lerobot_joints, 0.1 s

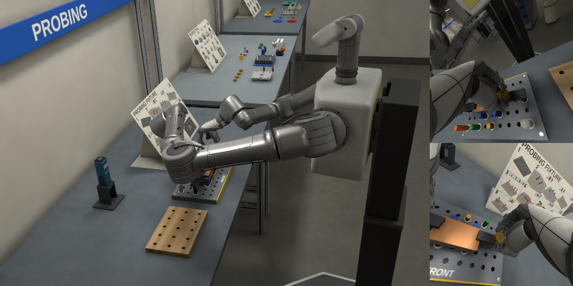R joints 42 37 -54 123 21 -97 75, 596 -114 99, 0 1 -100, 100 -6 0, 22, tips 15 31 134, 27 69 135, 7 69 135, -11 46 60. L joints 70 36 -65 88 114 -91 -89, 569 63 98, 0 -1 -100, 89 45 0, 23, tips 15 -31 135, 25 -70 135, 7 -69 134, -11 -46 61. Torso joints 742. Base. Camera -111 1297 1000, 38 -79 -48, -91 -41 -5
{"right_j1.pos": 41.9, "right_j2.pos": 37.2, "right_j3.pos": -54.2, "right_j4.pos": 122.5, "right_j5.pos": 21.4, "right_j6.pos": -97.2, "right_j7.pos": 75.4, "right_grip.pos": 21, "right_thumb_x.pos": 15.4, "right_thumb_y.pos": 30.8, "right_thumb_z.pos": 133.5, "right_index_x.pos": 26.9, "right_index_y.pos": 69.0, "right_index_z.pos": 135.4, "right_middle_x.pos": 6.7, "right_middle_y.pos": 69.1, "right_middle_z.pos": 135.0, "right_ring_x.pos": -10.9, "right_ring_y.pos": 45.9, "right_ring_z.pos": 60.3, "left_j1.pos": 69.9, "left_j2.pos": 35.7, "left_j3.pos": -64.6, "left_j4.pos": 88.1, "left_j5.pos": 114.3, "left_j6.pos": -90.8, "left_j7.pos": -89.4, "left_grip.pos": 22, "left_thumb_x.pos": 15.3, "left_thumb_y.pos": -30.8, "left_thumb_z.pos": 134.5, "left_index_x.pos": 25.2, "left_index_y.pos": -70.5, "left_index_z.pos": 134.8, "left_middle_x.pos": 6.8, "left_middle_y.pos": -68.9, "left_middle_z.pos": 134.4, "left_ring_x.pos": -10.7, "left_ring_y.pos": -45.6, "left_ring_z.pos": 61.2, "t1.pos": 742.2, "forward.pos": 0.0, "left.pos": 0.0, "turn_left.pos": 0.0}

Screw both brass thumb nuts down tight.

{"right_j1.pos": 42.1, "right_j2.pos": 42.0, "right_j3.pos": -54.4, "right_j4.pos": 123.5, "right_j5.pos": 26.9, "right_j6.pos": -85.8, "right_j7.pos": 63.2, "right_grip.pos": 23, "right_thumb_x.pos": 15.4, "right_thumb_y.pos": 29.4, "right_thumb_z.pos": 133.5, "right_index_x.pos": 26.8, "right_index_y.pos": 71.1, "right_index_z.pos": 135.3, "right_middle_x.pos": 6.7, "right_middle_y.pos": 71.2, "right_middle_z.pos": 135.0, "right_ring_x.pos": -10.9, "right_ring_y.pos": 46.5, "right_ring_z.pos": 60.2, "left_j1.pos": 68.4, "left_j2.pos": 39.8, "left_j3.pos": -64.8, "left_j4.pos": 93.0, "left_j5.pos": 113.3, "left_j6.pos": -81.1, "left_j7.pos": -76.3, "left_grip.pos": 23, "left_thumb_x.pos": 15.3, "left_thumb_y.pos": -29.8, "left_thumb_z.pos": 133.5, "left_index_x.pos": 25.2, "left_index_y.pos": -72.5, "left_index_z.pos": 134.8, "left_middle_x.pos": 6.8, "left_middle_y.pos": -70.8, "left_middle_z.pos": 134.4, "left_ring_x.pos": -10.6, "left_ring_y.pos": -45.5, "left_ring_z.pos": 61.4, "t1.pos": 743.0, "forward.pos": 0.0, "left.pos": 0.0, "turn_left.pos": 0.0}
